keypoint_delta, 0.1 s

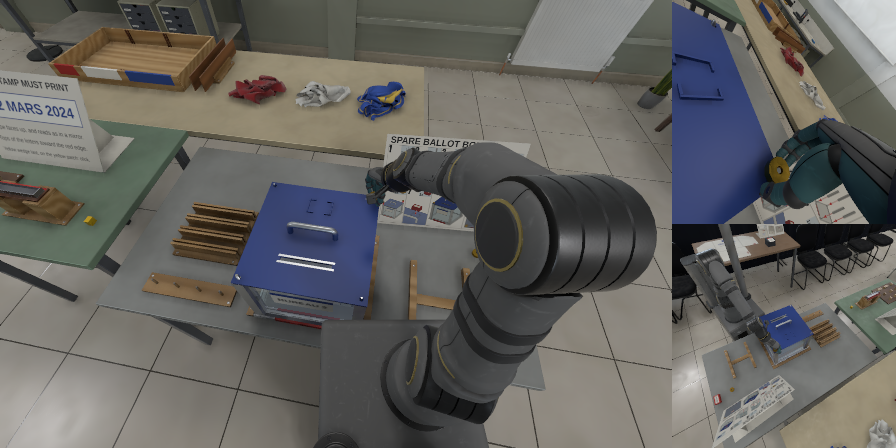R 100 558 462, 1 100 -1, -31 1 95, 31, tips 13 18 105, 17 62 105, 3 62 105. Base. Head 0 56. Camera 819, 0 83 56, 100 0 0

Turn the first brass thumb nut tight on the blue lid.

R500499501509500511487499490t500500500i500500500m500500500
